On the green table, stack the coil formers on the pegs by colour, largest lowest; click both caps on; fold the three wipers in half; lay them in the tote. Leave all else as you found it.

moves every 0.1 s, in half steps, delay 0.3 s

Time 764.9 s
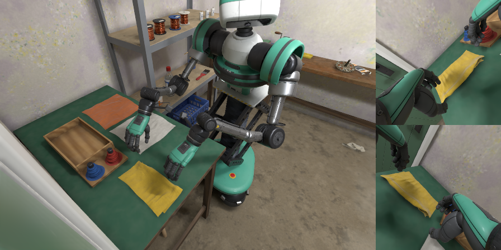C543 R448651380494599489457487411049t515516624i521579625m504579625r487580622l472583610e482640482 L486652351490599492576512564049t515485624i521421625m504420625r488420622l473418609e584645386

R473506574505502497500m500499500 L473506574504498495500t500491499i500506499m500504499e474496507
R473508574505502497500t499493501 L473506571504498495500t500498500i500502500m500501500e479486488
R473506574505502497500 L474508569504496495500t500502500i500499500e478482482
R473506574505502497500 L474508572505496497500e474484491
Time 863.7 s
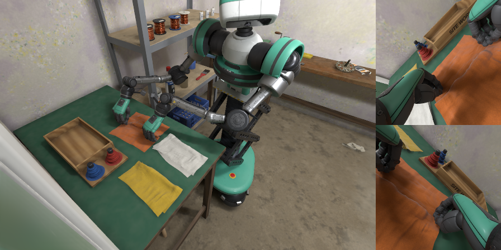C543 R412671437499600499453499412000t515548621i521553624m504552624r487551622l472553609e480643517 L451671411500600500575500567000t516448623i521440625m505450625r487450622l473448610e550632395

R500482503t503513492r500499500l500499500 L502478501
R502482501t503505497i497497498m500500499r500504501l499504501 L503482503499500502500t501478488i501515494m497506496r500495501l498496501
R502484501499500502500t503479507i501515503m500513502r499519502l497517503 L503486505499500502500t499507500i501497499m498489501r499482502l497482502
R502486501497500500500t500456509i502533504m499529503r499530501l499529501 L505490507t498537502i502481500m499468502r500472501l498473501
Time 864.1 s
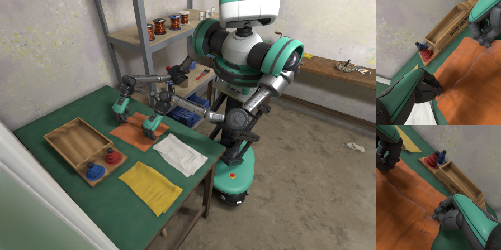C543 R411669437500600499452499412000t514559616i521547622m504550623r487550622l472552609e479643517 L451668411499600499575501566000t517448623i519440626m507451625r487451622l473449610e549629393

R503490503496500502500t500456510m501531503r500529499l501527499 L506494508499500502500t499540502i500476500m499466502r500473499l503476500
Rt500458510m499525502r501517498l502517498 L505498507t499534501m499478500r501484498l502482498
R502498501t503479501i500514500m502510499r501508499l502509498 Lt499517499i500491500m499491499r501490498l502489498
Li500498500m500497499
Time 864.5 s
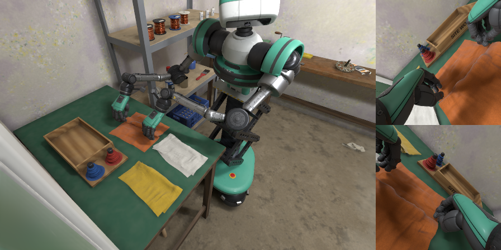C543 R412666438499600498452498412008t512542621i521562625m502568626r486573623l470574612e479642518 L452666413498600499575502566023t516467625i521428626m505430627r487428624l470427612e549628392

Lt500503500r500497500
hold
hold
hold
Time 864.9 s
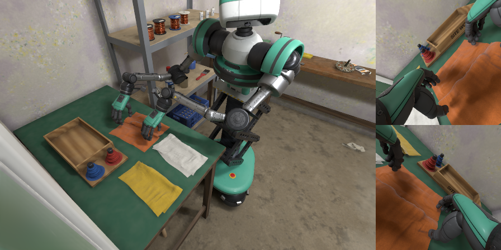C543 R412666438498600497452497412060t515510625i521584626m504585625r487585622l472587610e479643518 L452666413498600498575503566062t515492624i521415626m504415626r488415621l472413610e549629392

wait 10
R502504501 L502504501
R502510501 L502508501499500502500
R501516498 L503516500
R501518498 L504518501
R501516498 L503518503
